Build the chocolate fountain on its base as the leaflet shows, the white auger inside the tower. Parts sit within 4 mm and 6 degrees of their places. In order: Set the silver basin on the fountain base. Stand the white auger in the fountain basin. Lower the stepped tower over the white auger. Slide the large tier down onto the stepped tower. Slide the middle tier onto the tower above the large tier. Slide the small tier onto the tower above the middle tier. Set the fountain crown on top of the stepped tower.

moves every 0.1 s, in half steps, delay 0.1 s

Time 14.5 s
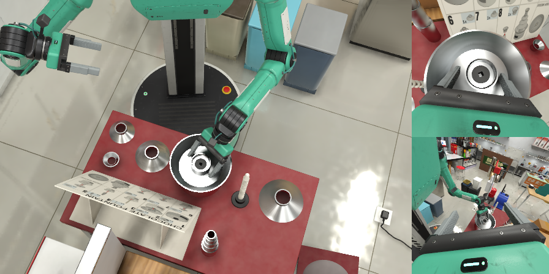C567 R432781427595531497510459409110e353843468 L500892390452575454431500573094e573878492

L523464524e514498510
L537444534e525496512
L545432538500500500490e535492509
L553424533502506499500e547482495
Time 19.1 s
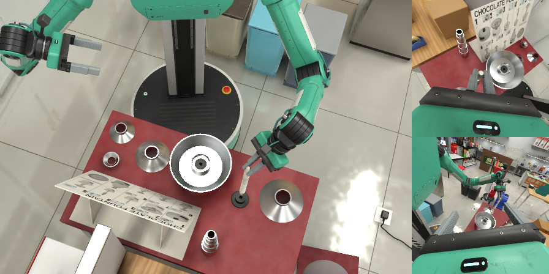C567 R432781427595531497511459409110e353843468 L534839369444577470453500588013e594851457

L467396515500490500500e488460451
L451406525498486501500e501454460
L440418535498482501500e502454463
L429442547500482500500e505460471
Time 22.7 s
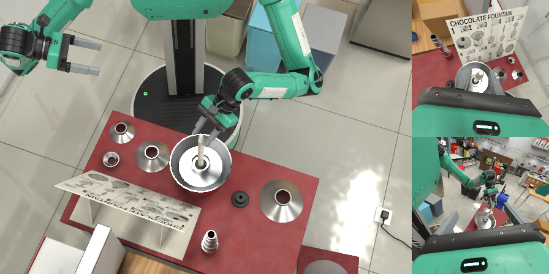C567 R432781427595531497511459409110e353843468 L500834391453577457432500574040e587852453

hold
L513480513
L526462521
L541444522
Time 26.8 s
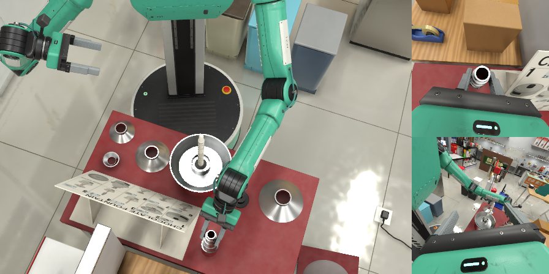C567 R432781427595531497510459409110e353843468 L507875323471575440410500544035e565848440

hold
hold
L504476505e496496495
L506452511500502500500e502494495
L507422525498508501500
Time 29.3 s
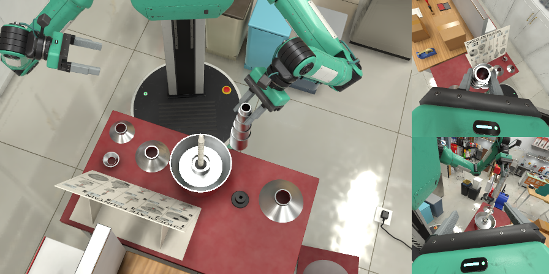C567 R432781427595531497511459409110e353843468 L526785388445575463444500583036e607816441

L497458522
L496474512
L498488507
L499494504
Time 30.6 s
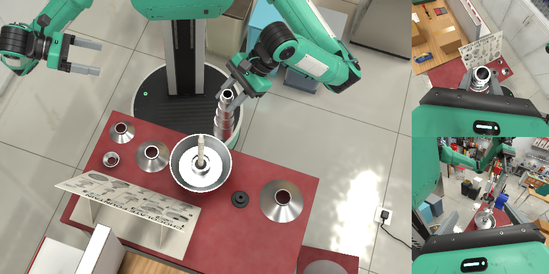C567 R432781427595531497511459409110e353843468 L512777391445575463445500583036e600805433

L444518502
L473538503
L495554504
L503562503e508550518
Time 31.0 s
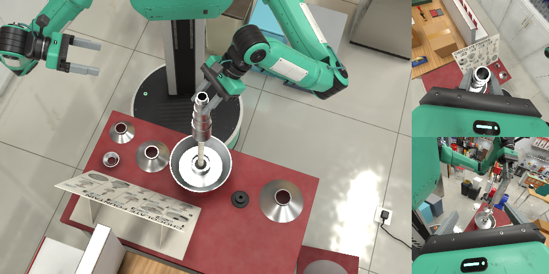C567 R432781427595531497510459409110e353843468 L498782391445575463445500583036e593808429

L504578505e511560526
L501592504e515566533
L504600505e520568540
L504600505
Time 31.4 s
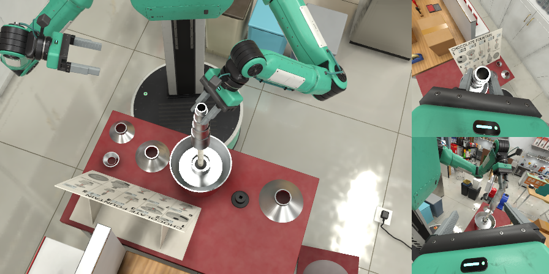C567 R432781427595531497511459409110e353843468 L498800390444574463445500583036e596822436

L504600505
L503598503
L501592504
L501584504502500499500
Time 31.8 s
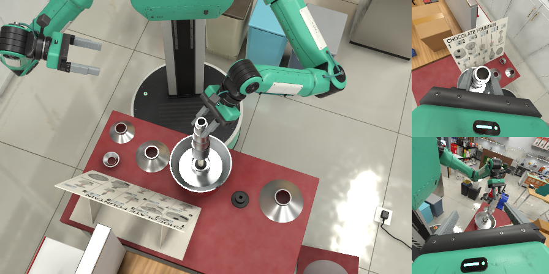C567 R432781427595531497511459409110e353843468 L498819390444574463445500583036e599831443

L504566505
L503544503
L501528504
L501520504
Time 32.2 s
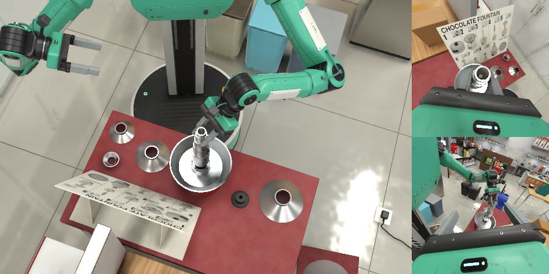C567 R432781427595531497511459409110e353843468 L498835391444575464445500583036e601839450

L503518503
L503518503
L501518504
L501520504
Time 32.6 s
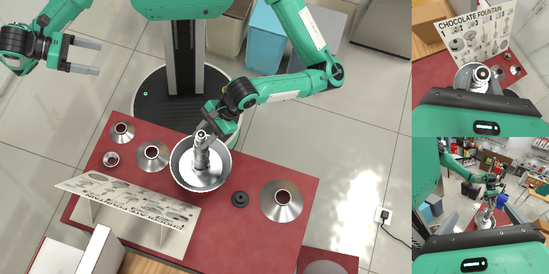C567 R432781427595531497511459409110e353843468 L498839391445575464445500583036e601840452

L501522504
L501522504
L501512504
hold
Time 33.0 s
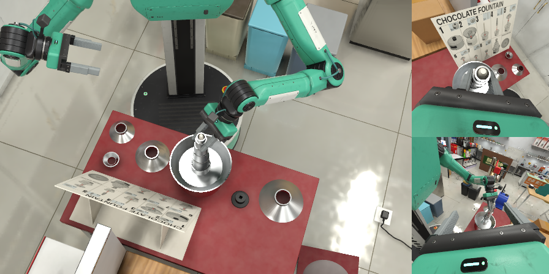C567 R432781427595531497511459409110e353843468 L498844391445575463445500583036e602842454

hold
L501502504500500500527
hold
hold
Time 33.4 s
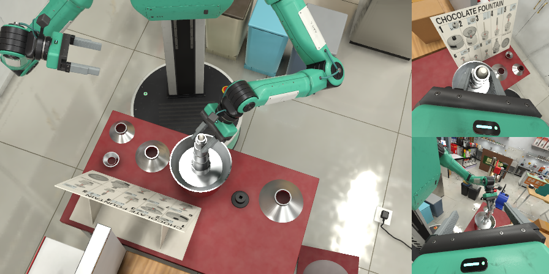C567 R432781427595531497511459409110e353843468 L498844391445575463445500583052e602842454

hold
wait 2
L514480510
L529464518
L547458526
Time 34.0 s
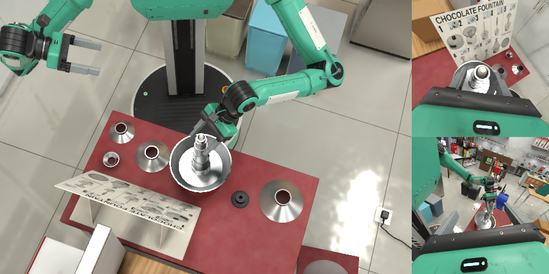C567 R432781427595531497510459409110e353843468 L499843391445575463445500583063e603842455

L563466529500498500500
L581494525499494503500
L591528518499490503503
L595550512499490503500
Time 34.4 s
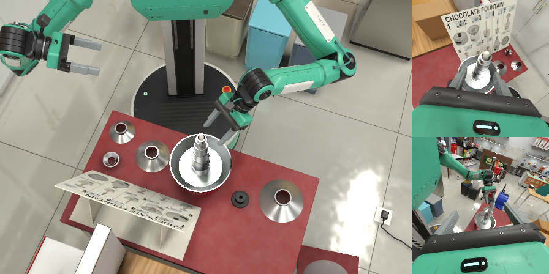C567 R432781427595531497511459409110e353843468 L514839396445574461442500582063e617838466

L594554510499490503503
L591558507497488503500
L590560503497488503500
L587564502497488503500
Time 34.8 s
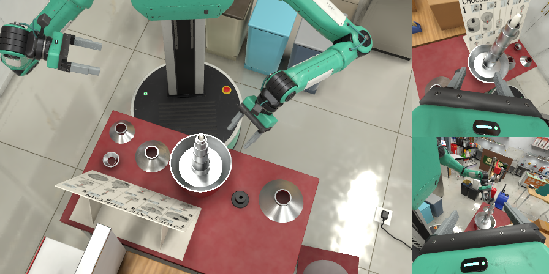C567 R432781427595531497511459409110e353843468 L533850398447572456436500577067e629835486

L587564500497486503504
L583566497495484504500
L580568494495482504500
L579572490495480504500
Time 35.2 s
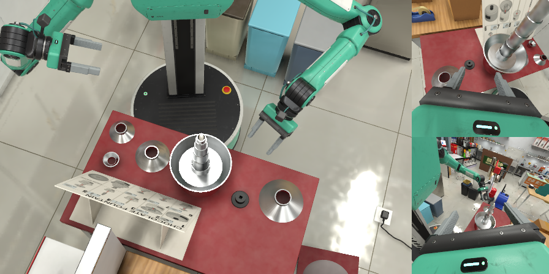C567 R432781427595531497511459409110e353843468 L551864397450569448428500570071e636830501

L576574487493478504506
L571576480491474505500
L565576474491470505505
L557574468491468505500
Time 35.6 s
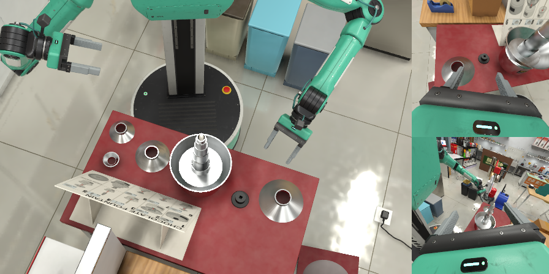C567 R432781427595531497511459409110e353843468 L565878393455565439419500559077e636830507

L547570465489466504500
L533564461491470503500
L522558461492474503500
L511542465494484502500
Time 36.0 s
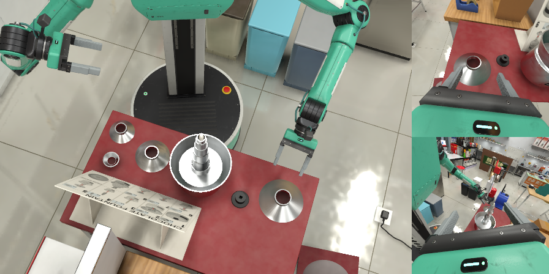C567 R432780427595531497511459409110e353843468 L576895385470559425407500537082e626848511

L502528474498494501503
L499512484
L497506492
hold
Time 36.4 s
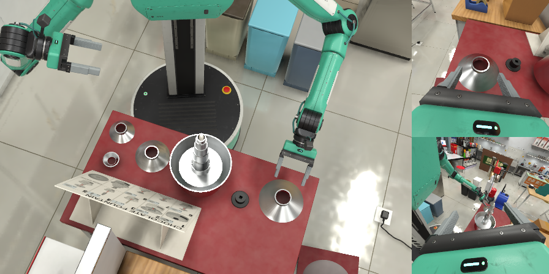C567 R432781427595531497511459409110e353843468 L577901380473558423406500533085e622851509

hold
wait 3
L498498501
hold
hold
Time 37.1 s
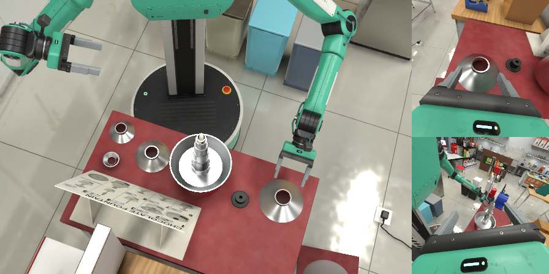C567 R432781427595531497511459409110e353843468 L576901379473558423406500533085e622852509

L499500503
hold
L500500500
L495510485
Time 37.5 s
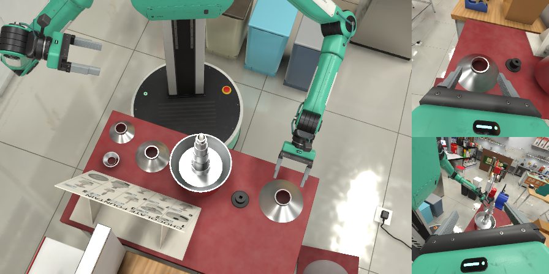C567 R432781427595531497511459409110e353843468 L576901379473558423406500533085e621852509

L488524466
L485532455
L484534453
L487528462
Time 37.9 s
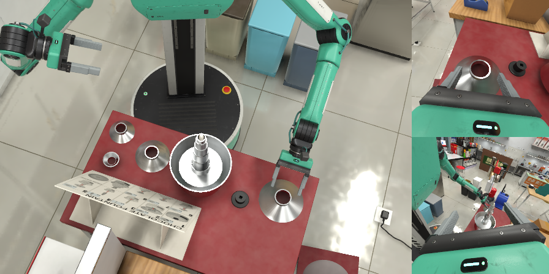C567 R432781427595531497511459409110e353843468 L574906372473558423406500533085e618855503

L489518474
L494508487
L499504496
hold
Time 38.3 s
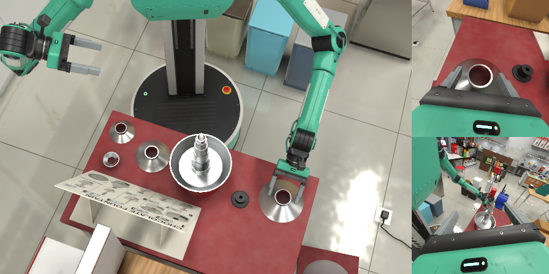C567 R432781427595531497511459409110e353843468 L572910367473558423406500533085e613858497

hold
L499498503500498500461
hold
L499498503
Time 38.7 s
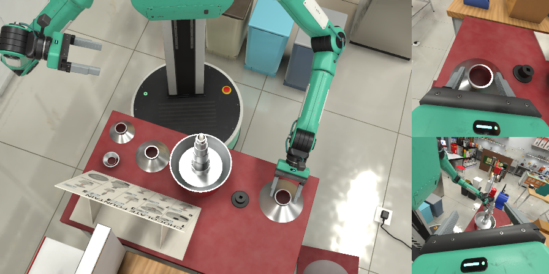C567 R432781427595531497511459409110e353843468 L572910366474558423405500532058e612859497

hold
hold
hold
L499476503
L495450504
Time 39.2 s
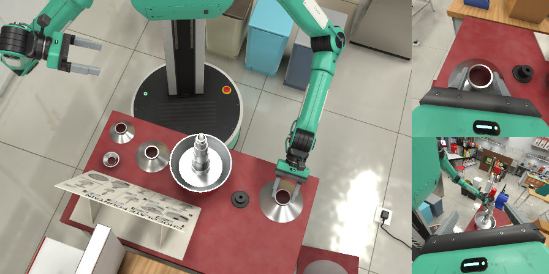C567 R432781427595531497511459409110e353843468 L572910367473558423405500532058e613859497

L481422506500504500500e520480497
L465406514500508500500
L457396517500510500500
L453396518500512500500
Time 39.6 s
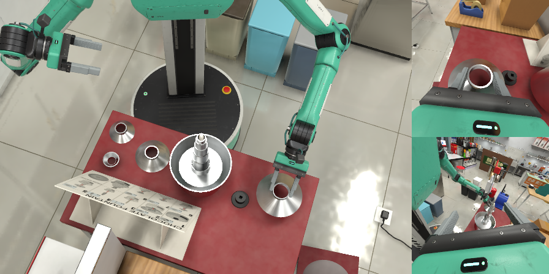C567 R432781427595531497511459409110e353843468 L566891369470558424407500536058e617855497

L455394515498512501500
L455394515498510501500
L455394517500510500500
L457394517500512500500e517470469
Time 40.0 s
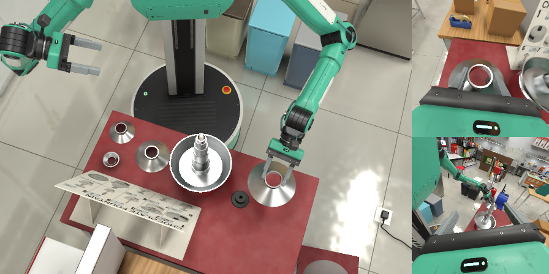C567 R432781427595531497511459409110e353843468 L556870372465558427410500543058e620850494

L457394517501512502500e516468465
L458394519499512503500
L458396519498512501500
L455396517500512500500
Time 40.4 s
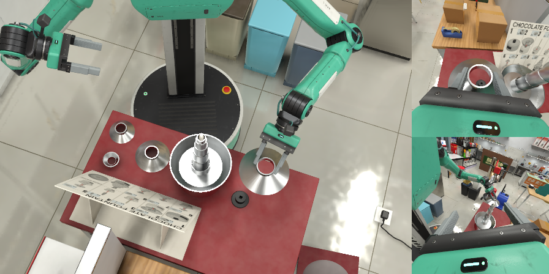C567 R432781427595531497511459409110e353843468 L548848376459558430414500551058e623844487

L451396519500512500500
L448400520500512500500
L444404521500514500500
L438406523499514503500
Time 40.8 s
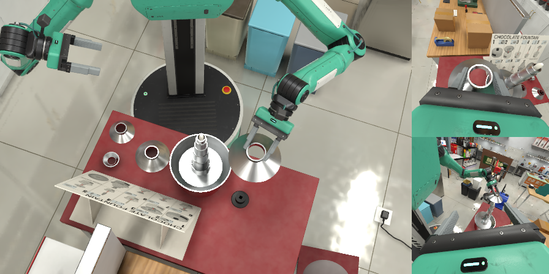C567 R432781427595531497511459409110e353843468 L539830379454558433418500557058e622840478

L430412524499514503500
L422422526500514500500
L410436528500514500500
L403456531500514500500
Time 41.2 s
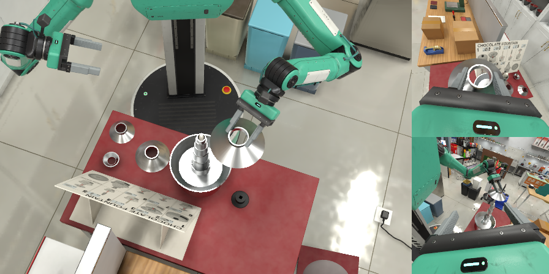C567 R432781427595531497511459409110e353843468 L521812385446558439425500566058e613835459

L396484531500514500500
L400508530498512501500
L427540523
L463564515501502502500
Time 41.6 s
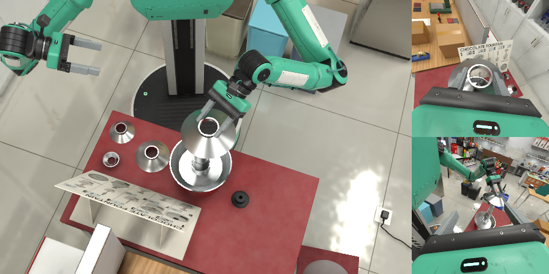C567 R432781427595531497511459409110e353843468 L501813390442558443430501572058e601839450

L488578508
L499576504
L503562503
L503542503
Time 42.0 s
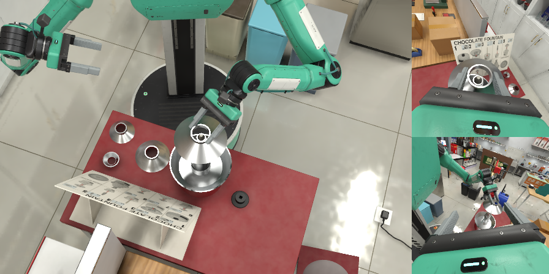C567 R432781427595531497511459409110e353843468 L499829391441558444431499572058e601847458

L503522503
L501508504
hold
hold
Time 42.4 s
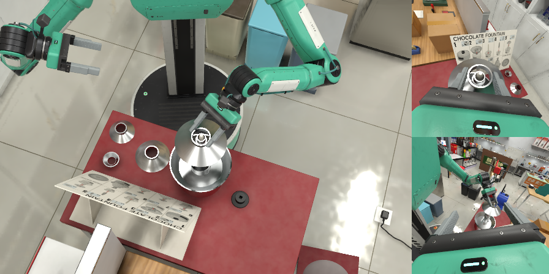C567 R432781427595531497510459409110e353843468 L499832391441558444430499572058e602848460

L501498502
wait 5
L504498505
hold
hold
hold
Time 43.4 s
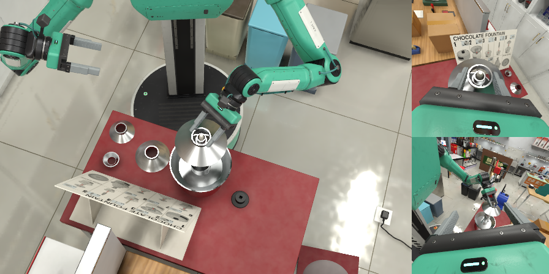C567 R432781427595531497511459409110e353843468 L499832391441558444430499572058e602848461

L503514503
L505534502
L505550502
L503556503
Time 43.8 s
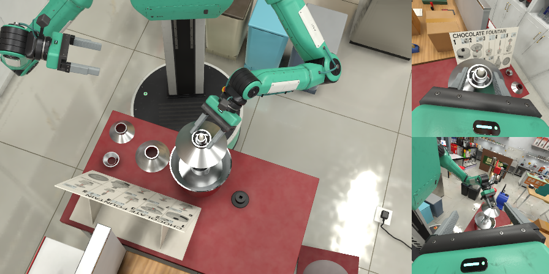C567 R432781427595531497511459409110e353843468 L500837391441558444431499572058e603849463

L501558504
L501558502
L501548504
L503534503
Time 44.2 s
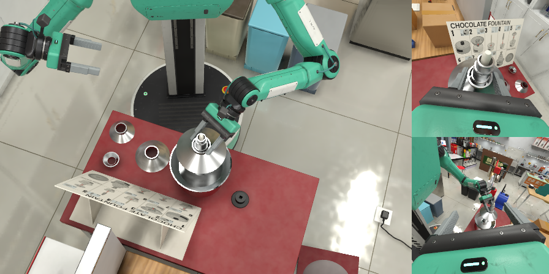C567 R432781427595531497511459409110e353843468 L499850391441558444430499572058e603854469

L503518503
L501508502
hold
hold
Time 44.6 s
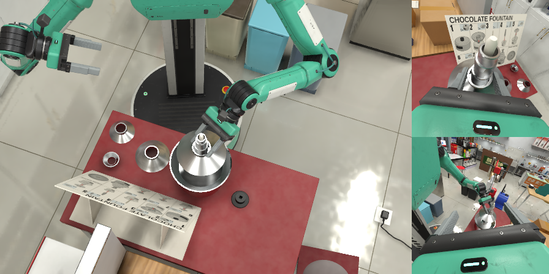C567 R432781427595531497511459409110e353843468 L500854391441558444430499572058e603855472

hold
L501504502
L498514501
L498526501
L501532502
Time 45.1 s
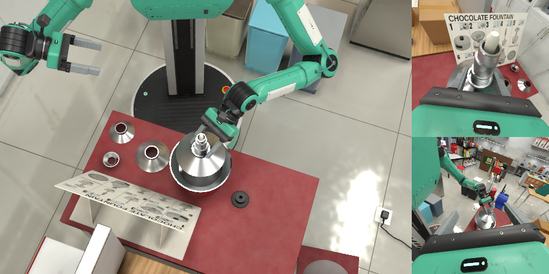C567 R432781427595531497511459409110e353843468 L499857390441558444430499572058e603857473

L503542503
L503546503
L501540504
L501528504
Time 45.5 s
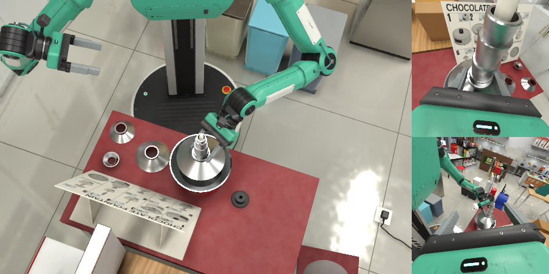C567 R432781427595531497511459409110e353843468 L499865390441558444430499572058e602858476

L501512502
hold
hold
hold
L501502502500500500527
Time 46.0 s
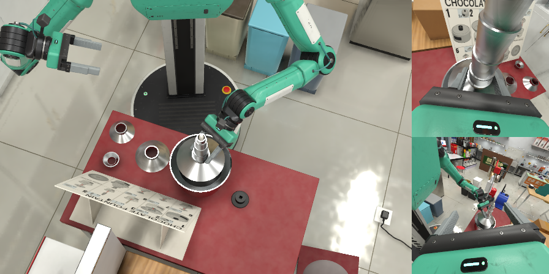C567 R432781427595531497511459409110e353843468 L499867390441558443430500572058e602859478

hold
hold
hold
hold
